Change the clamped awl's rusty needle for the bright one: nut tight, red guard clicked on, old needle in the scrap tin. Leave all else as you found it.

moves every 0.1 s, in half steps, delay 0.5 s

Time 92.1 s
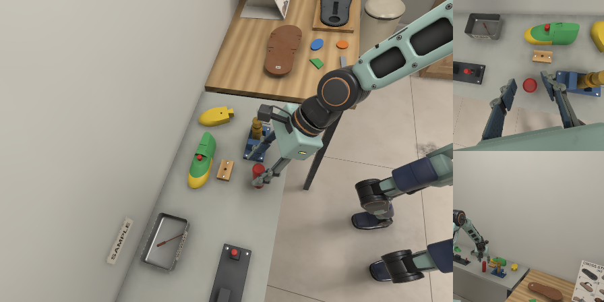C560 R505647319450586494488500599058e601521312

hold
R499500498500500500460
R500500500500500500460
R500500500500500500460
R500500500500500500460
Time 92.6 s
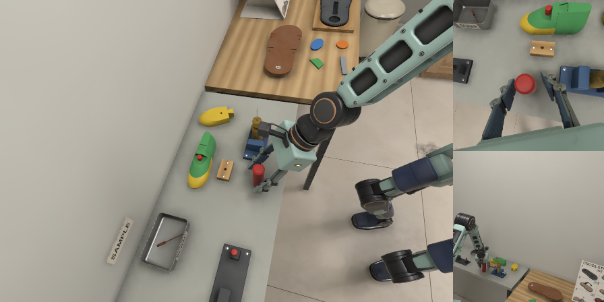C560 R505659319450586494488500599058e593528323

R500500500500500500463
hold
hold
hold
R502474499
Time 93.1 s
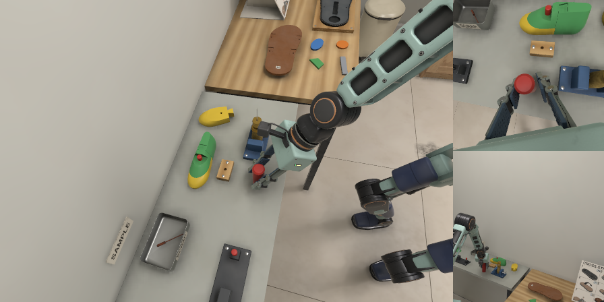C560 R505659319450586494487500599031e593528323

R502444499
R502416499
R502406499
R500400500
R500398500500500500500
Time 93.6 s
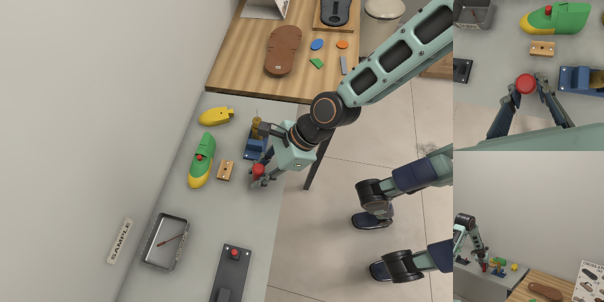C560 R505659319450586494487500599030e593528323

R500398507
R502402516500502500500
R500412534500508500500
R499428557500512500500
R499454582500514500500
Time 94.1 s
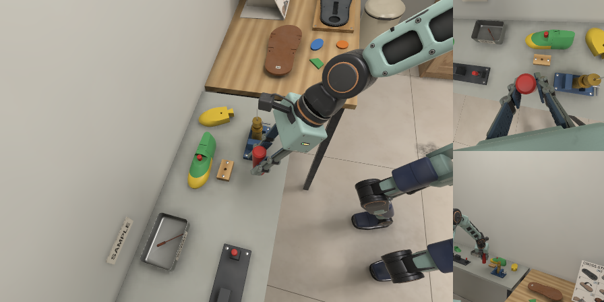C560 R505635319450586494487500599030e605519308

R499476596500518500500
R499492599500520500500
R500504593502518499500
R499528564502512499500
R500552534501506502500
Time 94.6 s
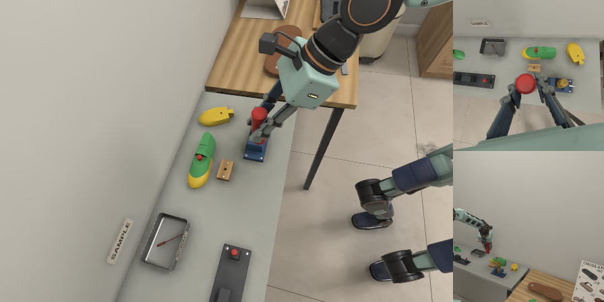C560 R506612328449586497493500600030e616513305

R499568513
R500566503
R500556500
R500540497
R502522499
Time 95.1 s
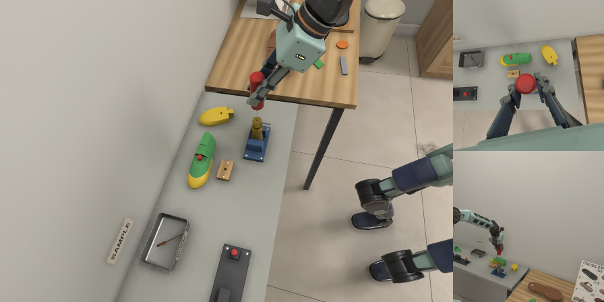C560 R506614350450587504508500600030e612515309

hold
hold
hold
hold
R500500500
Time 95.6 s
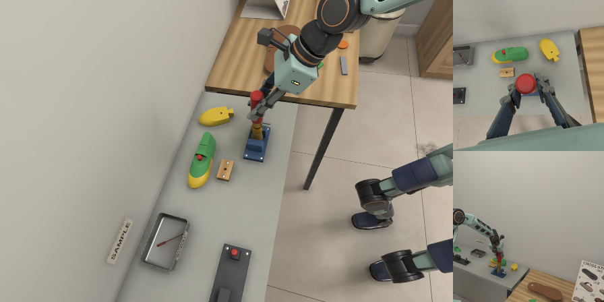C560 R506628351449586504508500600030e605518312

R500504500
R500506500
R500506500
R500506500
R499508498
hold
R500502500
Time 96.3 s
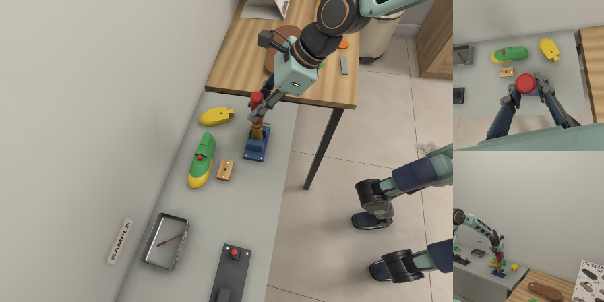C560 R506629351449586504508500600030e605519313

hold
hold
hold
R500516500
R500532500
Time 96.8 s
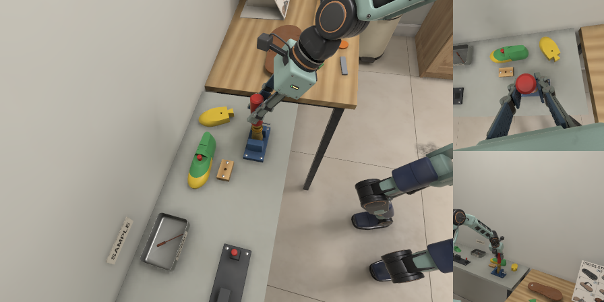C560 R506630351449586504508500600030e604519313

R498536501
R500526500
R502522499
R502528499
R500528500
R499532498
R499534498
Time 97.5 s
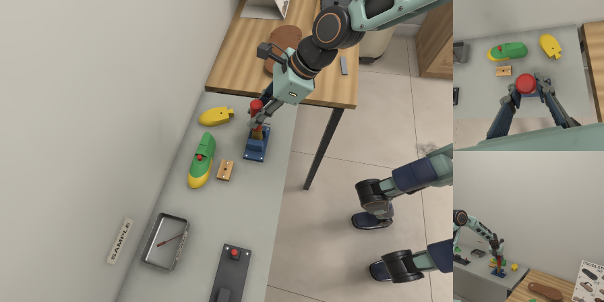C560 R505636351449586504508500600030e602521315

hold
hold
R499522498
R499512498
R499502498
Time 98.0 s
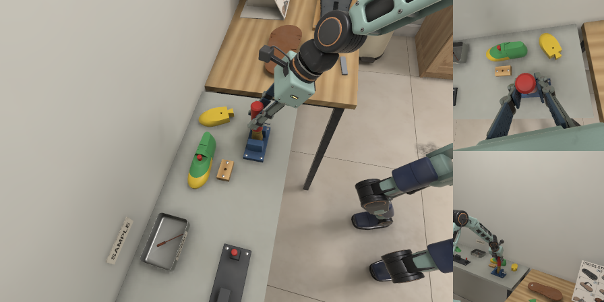C560 R506637351448585505508500600030e601521316

R499496498
R500494500
R500494500499500498500
hold
hold
R500500500
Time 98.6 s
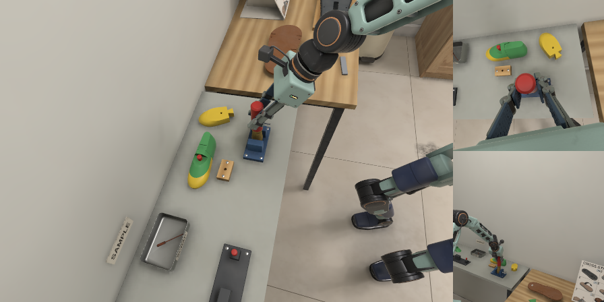C560 R506637351449586505508500600029e601521316

hold
hold
hold
hold
hold
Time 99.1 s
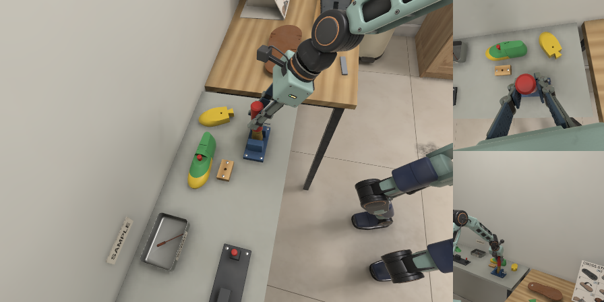C560 R506637351450586504508500600029e601521315

hold
hold
R500500500500500500530
hold
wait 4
R500500500500500500510
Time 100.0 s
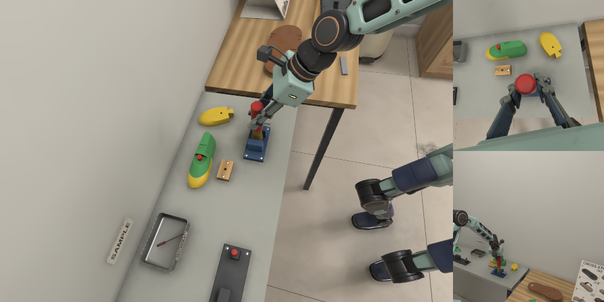C560 R506637351450586505508500600031e601521315

R509482499
R520454498500500500515
R532426497504492499500
R539412497512480499500
R542410497516472498500
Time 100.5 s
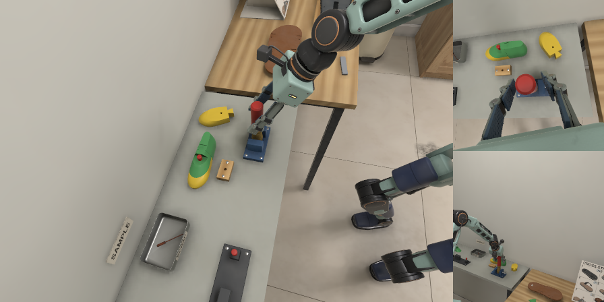C560 R506637351450586504508500600061e601521315

R539416497518470497500
R529436499515476497500
R520454501510482497500
R512476499506490498500
hold
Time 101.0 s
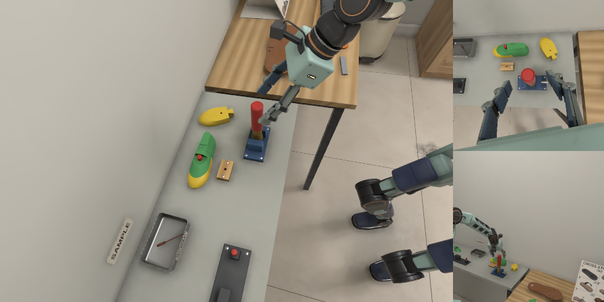C560 R513621350449586504499494600080e612515312

hold
R500500500
hold
hold
hold
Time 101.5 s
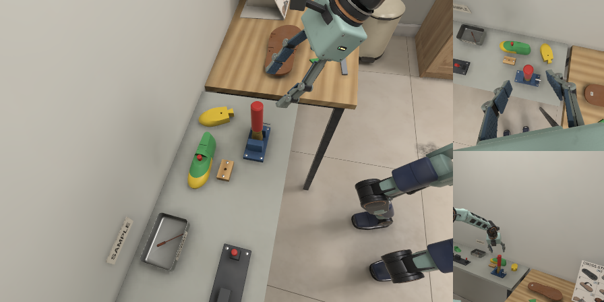C560 R519608350450586504482485597080e625509312

hold
hold
hold
hold
hold
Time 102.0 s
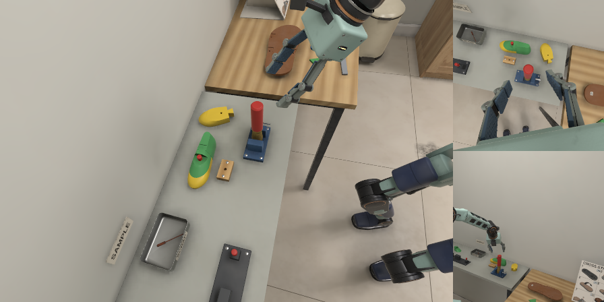C560 R519608350450586504482485597080e625509312

hold
hold
hold
hold
hold
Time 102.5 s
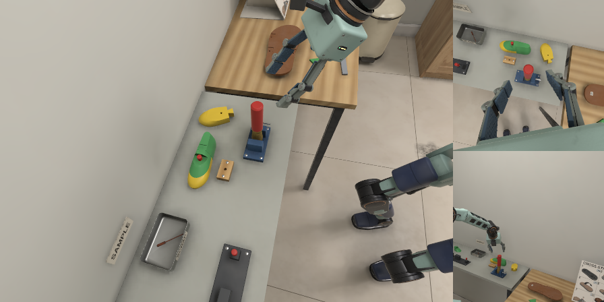C560 R519608350450586504482485597080e625509312

done
